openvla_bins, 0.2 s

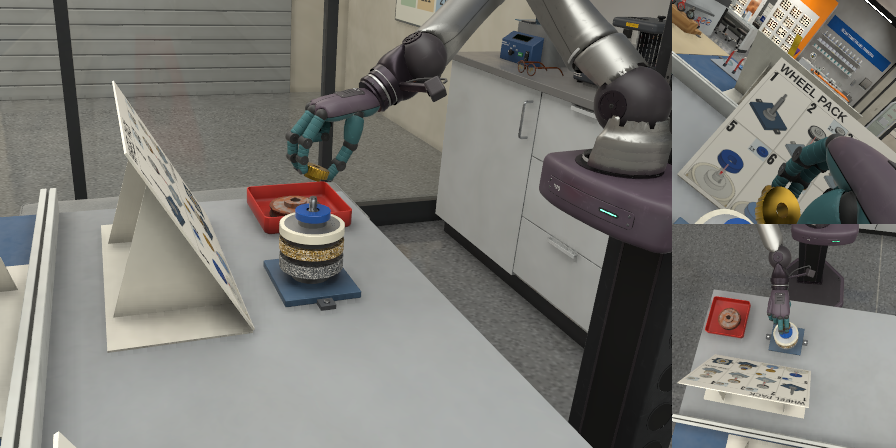R -29 -83 1002, -36 91 19, -82 -21 -54, 34, tips 15 21 124, 24 71 125, 5 71 125, -10 42 56, -22 42 51. Base. Camera 504, 5 -92 -39

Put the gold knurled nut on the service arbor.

128 130 128 137 106 125 52 128 128 128 128 128 128 128 128 128 128 128 128 128 128 128 128 128 128
